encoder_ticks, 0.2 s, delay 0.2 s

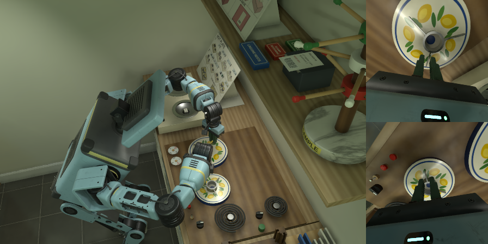R joints 137 29 -94 101 -79 90 -98, 509 -101 80, 0 1 -100, 18 98 1, 15. L joints 138 32 -97 93 -79 89 -73, 555 151 80, 0 -1 -100, -73 69 -1, 15. Torso joints 284. Base. Camera 528 -1061 1420, -7 71 -70, 100 4 -6
3606,2374,981,3195,1147,3068,936,15,3617,2412,946,3101,1150,3065,1213,15,284,0,0,2048

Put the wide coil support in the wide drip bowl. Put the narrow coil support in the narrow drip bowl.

3586,2380,968,3216,1120,3049,956,15,3598,2421,937,3119,1132,3053,1210,15,284,0,0,2048
